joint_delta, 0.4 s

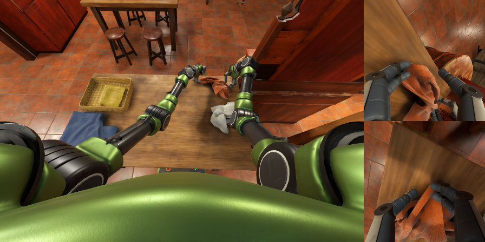R joints 16 37 63 28 -70 134, 725 -348 819, 1 1 -100, -89 -46 -2, 27, tips 0 -22 145, 12 21 146, -12 22 146. L joints -24 41 47 50 -24 127, 778 -147 837, 40 -37 -84, 62 -56 55, 56, tips 0 37 145, 12 -36 146, -12 -36 147. Torso joints 555. Base. Head 0 66. Camera 93 -1 1537, 41 0 -91, 0 -100 0

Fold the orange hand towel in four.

R505490513503496498489t500506500i500494500m500494500 L494503493503508497504t500500500i500499500m500495500 B500500500 E501500
